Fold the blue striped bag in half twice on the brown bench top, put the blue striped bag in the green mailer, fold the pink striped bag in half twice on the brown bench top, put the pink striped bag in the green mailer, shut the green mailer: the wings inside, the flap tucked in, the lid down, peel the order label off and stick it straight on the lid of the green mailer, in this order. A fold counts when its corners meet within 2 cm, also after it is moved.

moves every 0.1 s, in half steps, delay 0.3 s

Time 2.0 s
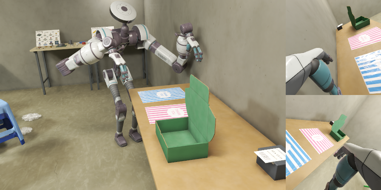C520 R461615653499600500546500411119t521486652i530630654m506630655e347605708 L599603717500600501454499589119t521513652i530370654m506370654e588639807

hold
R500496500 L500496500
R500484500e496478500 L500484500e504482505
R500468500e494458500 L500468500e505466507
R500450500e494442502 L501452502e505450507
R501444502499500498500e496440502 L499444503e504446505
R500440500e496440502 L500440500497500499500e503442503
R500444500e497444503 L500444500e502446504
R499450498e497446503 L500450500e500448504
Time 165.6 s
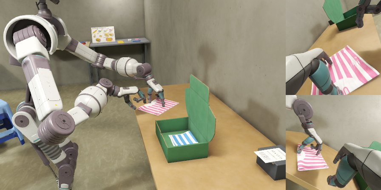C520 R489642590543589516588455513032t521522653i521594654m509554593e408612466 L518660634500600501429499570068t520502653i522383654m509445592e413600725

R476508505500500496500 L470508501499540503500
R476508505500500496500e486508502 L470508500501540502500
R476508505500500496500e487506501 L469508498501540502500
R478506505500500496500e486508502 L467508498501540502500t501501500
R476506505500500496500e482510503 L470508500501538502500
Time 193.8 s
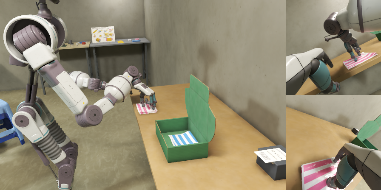C520 R503660620501600501579500439041t522516653i521600655m509554593e423636544 L466654658562578493422562489040t521484653i522400654m509446593e317618726

R467498498e456520518
R485480500e446524546
R496464500501502502500e447522561
R497458499i500501500e455514560
R499472498e471508540
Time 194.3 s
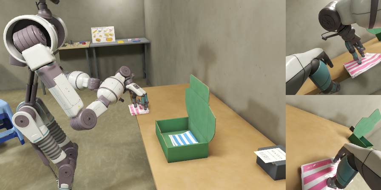C520 R491659620500600500578500438040t521516653i522599655m509554593e414641543 L466654658562578493422562489040t521484653i522400654m509446593e317618726

Re489502520
hold
hold
hold
R492500497500494494500t500497500i499503500 L500500494t500502500i500498500
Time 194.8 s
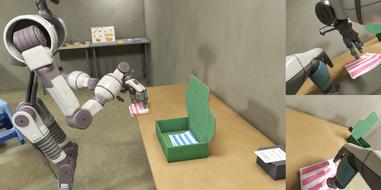C520 R491653620500600501578501437040t521516653i522599655m509554593e405644554 L466654658562578493422562489040t521484653i522400654m509446593e317618726

R487498490500486489500i499504500 L501500487499500503500t500504500i500496500
R481500484499478483500t500497500 L503498477t500503500
R479500481500472478500i500502500 L504496472t500502500e518512492
R475502480500470478500 L504496468499500503500
R475498480500470478500 L505494470
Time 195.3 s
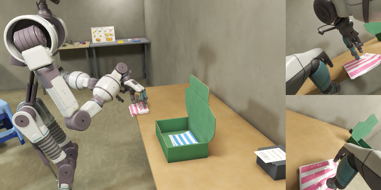C520 R489652618507600500583495444045t521514653i521603655m509554593e403645547 L466654656562578493421561489045t521487653i522397654m509446593e319619725

R475500480499470477500 L505496470499500503500
R476502479501468476500e475490393 L504498472501500502500
R476502479502468478500e477484393 L505496470501500502500
R478498479502470478500e478478394 L504496468500500504500
R476500479502470478500e477474397 L506496472
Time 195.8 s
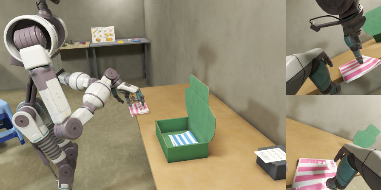C520 R484652614526597504592477468045t521513653i521603655m509554593e396646524 L467653649560579493420559488046t521487653i522397654m509446593e323623722

R478500479501470476500e481468395 L504496472
R476504479499468477500 L503500471499500503500
R477500477501468476500 L505496470
R477502477501470476500 L506498472
R478506479503472475500 L504502472499500498500
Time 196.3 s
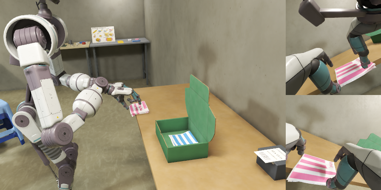C520 R479651609541590512591460490045t521513653i521603655m509554593e392641503 L468652642559581493419558488046t521487653i522397654m509446593e326627718

R481514484503478471500 L498514479502500488500e481514471
R484522487504486468500 L495528487502502478500e453514459
R486530493505492465500 L490538496503502471500e431516442
R488532496507496465500 L488542498503502466500e423518428
R490532498508498466500 L487542499503502466500e437514437
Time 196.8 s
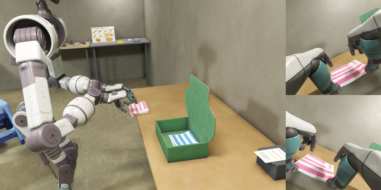C520 R474652605557579523579440510046t521513653i521603655m509554593e386631481 L469653635562578493422561488046t521487653i522397654m509446593e327631712

R493532499507500469500 L488544498502502469500e470506469
R497532499507500469500 L494544500503502471500e508500503
R505528502506500467500 L507540501504502468500e539502521
R516526502506498467500 L521532504504502468500
R526516505505498474500 L536520504502502473500
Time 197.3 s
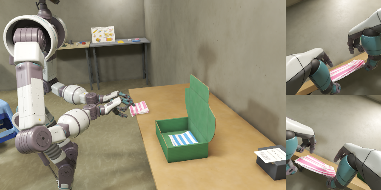C520 R472659604575559529559420509046t521513653i521603655m509554593e376631479 L467662635581559494441580491046t521487653i522397654m509445593e313634699

R534506503504500483500 L543506504501500482500
R532500504502500488500 L541502505502500488500
R525500503501500491500 L532500504501500493500
R514498503 L519500505500500496500
R505500502
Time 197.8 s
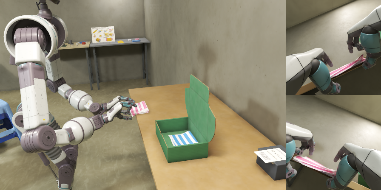C520 R478662605586540532540409505046t521513653i521603655m509554593e378634483 L475666636592539494460592494046t521487653i522397654m509445593e325636703

L500500500
hold
Rt500501500i500499500 Lt500499500i500501500
R502502499t500505500i500496500 L498500501t500495500i500505500
R504502500t500506500i500495500 L497496499i500506500
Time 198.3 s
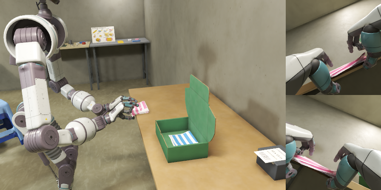C520 R480662606587537532537407505046t521513653i521603655m509554593e381634485 L478666636593537494463593494046t521487653i522397654m509445593e330637702

R504504500i500495500 L496494500t500495500
R505504502t500504500i500495500 L496494500t500496500i500505500
R504504500t500504500i500495500 L494496500t500496500i500505500
R507502501i500495500 L496494500
R503500501t500503500i500495500 L496494500t500496500i500504500
R500498500t500503500i500495500 L495494498t500496500i500504500
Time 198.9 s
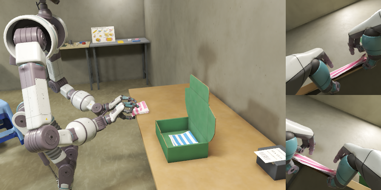C520 R481663606587537532537407505036t521519653i521597655m509554593e382635486 L477665636593537494463593494036t521481653i522404654m509445593e329637703

R496496500t501499500i501495500 L495496498t500496500i500504500
R495496498i501495500 L496496500t500496500i500504500
R495496498t500498500i500495500 L496496500t500496500i500504500
R496498500i501495500 L496494500t500496500i500504500
R496498500i500495500 L496494500t500496500i500504500
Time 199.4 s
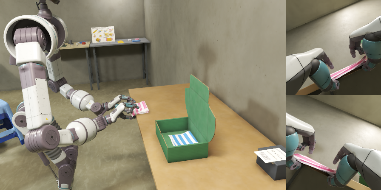C520 R481662606587537532537407506030t521522653i522590655m509554593e381635486 L476664636593537494463593494028t521476653i522410654m509446593e328636703

R496498500i501495500 L496496500t500495500i501504500
R496498500i500495500 L497498499t500495500i501504500
Ri500495500 L497496499t500495500i501504501
R496500502i500495500 Lt500495500i500504501
R496500502i501495500 L497498499t500495500i500504500
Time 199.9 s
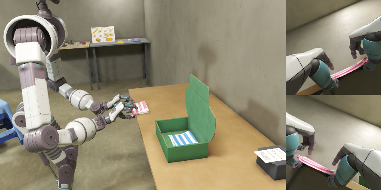C520 R480662606587537532537407505028t521520653i523582655m509554593e381634485 L475663636593537494463593494019t522470653i523416654m509445593e327636703

R496500500i501495500 L497498499t500495500i501507500
R496498500i501495500 L497496497t500495500i501507500
Ri500495500 Lt500495500
R496500502i500495500 L497498499t499495500i500507500
R498500501i500495500 L497498499t499495500i500507500
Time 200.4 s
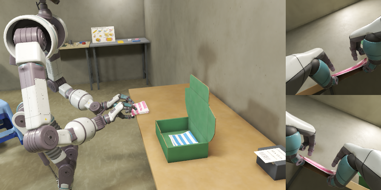C520 R479661606587537532537407505025t521520653i524576655m509554593e380634485 L474662635593537494463593494010t522463653i523421655m509445593e326636703

R496500502i501495500 L497498499t500495500i501507500
R498498501i501495500 Lt500495500i501507499
Rt500508500i500497499m500500499 Lt500494500i501507499
Rt500504500i500499500m499500500 Lt500494500i501506499
Rt500507500i500499500m499500500 Lt500493500
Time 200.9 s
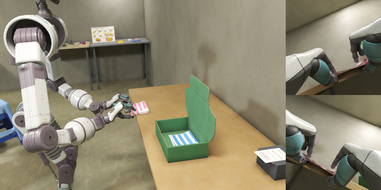C520 R478661606587537532537407505021t521520653i525568655m509554593e380634485 L474661635593537494463593494000t521455654i525432656m509445593e326636703

Rt500507500m500500501 Lt500495499
Rt500508500m501500500 Lt501492497i501508498m500500499
Rt500508500 L500498500t502489496i502512496m500501496
Rt500508500i500498500 Lt502487496i502513496
Rt500507500i501496499 Lm500500496
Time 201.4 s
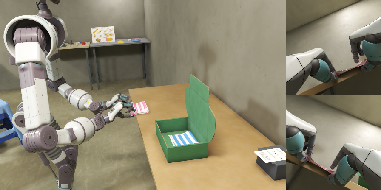C520 R478661606587537532537407505013t521527653i525566655m508554593e380634485 L474661635593537494463593494000t521453655i525433656m509445593e326636703

Rt500506500 Lm500500496
Rt500506500 Li502512496m500500496
Rt500506500 Lm500500496
Rt500506500 Lm500500496
Rt500506500 Lm500500496
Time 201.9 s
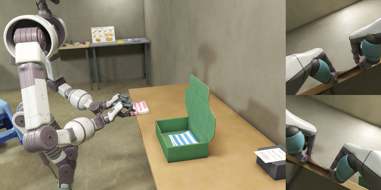C520 R478661606587537532537407505000t522539653i526561654m509554593e380634485 L474661635593537494463593494000t521454655i525436655m509446587e326636703

Rt500507500 Li501512496m500500496
Rt500508499
Rt500504499 Lm500499498
Rt501508498i501493498m500500499 Lm500498498
Rt501511496i501489496m500499496
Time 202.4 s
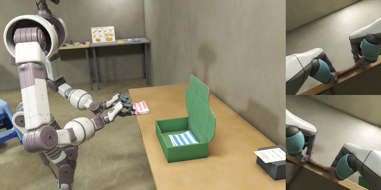C520 R478661606587537532537407505000t521544654i526563655m509554593e380634485 L474661635593537494463593494000t521455655i526436655m509446581e326636703

Rt501513496i502488496
Rm500500496
Rm500500496
Rm500500496
Ri501488496m500500496
Rm500500496
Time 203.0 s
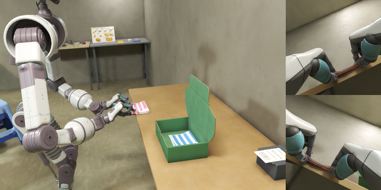C520 R478661606587537532537407505000t521545654i526564655m509554589e380634485 L474661635593537494463593494000t521455655i525436655m509444578e326636703

R502490499500500504500m500500496 L503490501500500504500
R509474501498500512500m500500496 L507474501498500512500
R513456501497500519500e500490485 L514456503497500519500e468504474
R517446499497500523500m500501498e502490484 L516448502497500525500e452514442
R520442501497500525500i502489496m500502498e507490486 L518442501497500525500e451520423
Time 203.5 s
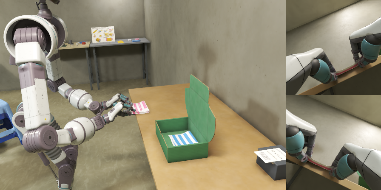C520 R479660606586539532539408506000t521545654i525564655m509554582e379634484 L474660635592539494461592494000t521455655i525436655m509444578e324636703

R523442499497500525500 L521440498497500523500e477518440
R527442497498500520500i502488496 L527438497497500519500e528506504
R531446496497500519500 L533442495497500519500e573492563
R536446494497500519500t501510497i501490497 L537446496497500519500e596486581
R551430488498500520500t501509497i501492497m500500501 L551434488498500520500e619488568
